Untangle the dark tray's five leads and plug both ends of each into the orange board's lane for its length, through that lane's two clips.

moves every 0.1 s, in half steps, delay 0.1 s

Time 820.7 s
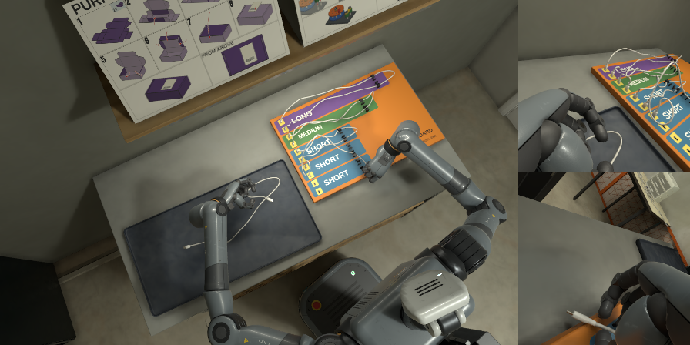C572 R586867373476596514448499415003t517532608i525559609m506544575r487540566e665827324 L478844343576564494508482402011t517473607i526435609m506456575r487460567e465797236

Rt500503500i500494500
Rt500503500i500494500
Rt500504499i500494499
Rt500505499i500494498
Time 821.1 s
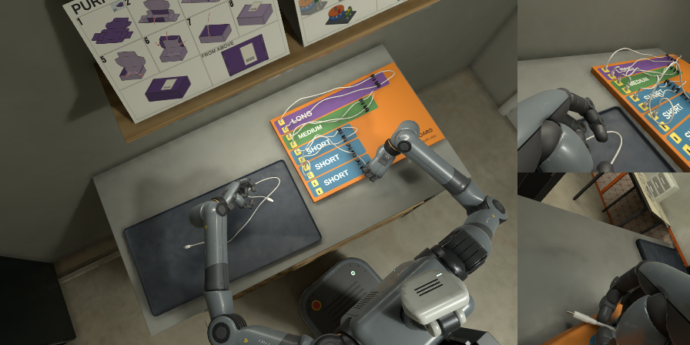C572 R586867373476596514448499415000t517535608i524552610m506544575r487540566e665827324 L478844343576564494508482402011t517473607i526435609m506456575r487460567e465797236

hold
Rt500501499i500499499
Rt501503498i500496498m500500499r500500499
Rt501506497i500494496m500500497r500500497
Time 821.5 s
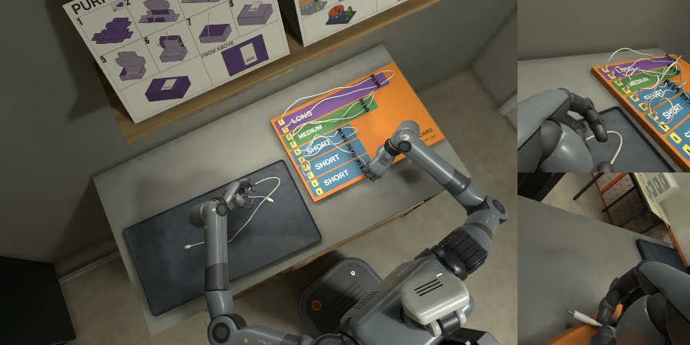C572 R586867373476596514448499415000t517536608i524551610m506544575r487540566e665827324 L478844343576564494508482402011t517473607i526435609m506456575r487460567e465797236

Rt501508496i499492495
Rm500500497r500500497
Rm500500497r500500497
Rm500500497
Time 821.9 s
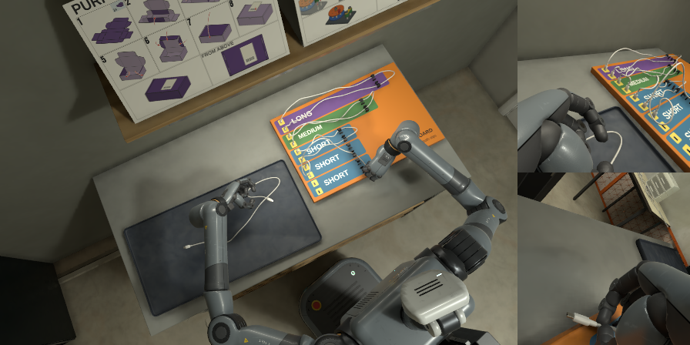C572 R586867373476596514448499415000t518537607i524549608m506544572r487540563e665827324 L478844343576564494508482402011t517473607i526435609m506456575r487460567e465797236

Rm500500497r500500497
Rm500500497r500500497
Rm500500497
Rm500500497r500501497
